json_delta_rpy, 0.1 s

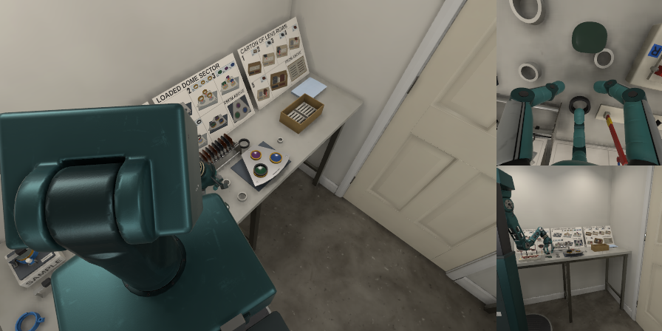R 432 -183 38, 1 0 -100, 3 100 0, 54, tips 0 -35 153, 30 18 152, -30 18 152. Base. Camera -91 -41 965, 48 -30 -82, -51 -86 2

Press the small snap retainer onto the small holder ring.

{"arm": {"position": {"x": 8.7, "y": 4.6, "z": 2.1}, "grip": 0.37}}
